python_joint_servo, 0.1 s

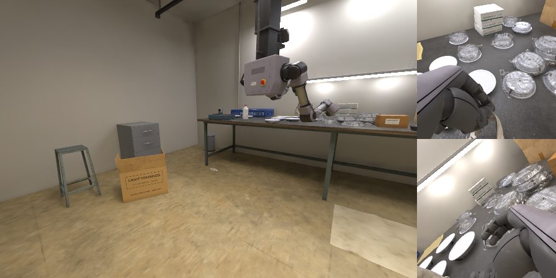R joints 20 6 91 50 -44 39, 671 -167 935, 37 89 -26, 93 -38 0, 52, tips 15 13 124, 23 80 125, 5 80 126, -11 40 66, -27 37 59. L joints 60 -16 69 3 -95 34, 701 56 1086, -8 -49 -87, -97 -16 18, 0, tips 15 -54 119, 21 -58 126, 5 -42 118, -12 -43 55, -28 -40 51. Torso joints 417. Base. Camera -1119 -854 1037, 55 81 -21, 83 -56 -2
right.servo_j([0.353, 0.102, 1.587, 0.871, -0.770, 0.682])
right.gripper.move(0.052)
right.move_thumb(0.015, 0.013, 0.124)
right.move_index(0.023, 0.080, 0.125)
right.move_middle(0.005, 0.080, 0.126)
right.move_ring(-0.011, 0.040, 0.066)
right.move_little(-0.027, 0.037, 0.059)
left.servo_j([1.055, -0.282, 1.205, 0.053, -1.663, 0.591])
left.gripper.move(0.000)
left.move_thumb(0.015, -0.054, 0.119)
left.move_index(0.021, -0.058, 0.126)
left.move_middle(0.005, -0.042, 0.118)
left.move_ring(-0.012, -0.043, 0.055)
left.move_little(-0.028, -0.040, 0.051)
torso.move(0.417)
base.move(0.000, 0.000, 0.000)

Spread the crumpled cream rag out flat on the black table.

right.move_index(0.024, 0.080, 0.126)
right.move_ring(-0.012, 0.040, 0.066)
left.move_thumb(0.020, -0.075, 0.105)
left.move_index(0.019, -0.035, 0.116)
left.move_middle(0.005, -0.038, 0.116)
left.move_ring(-0.012, -0.043, 0.056)
left.move_little(-0.027, -0.039, 0.051)
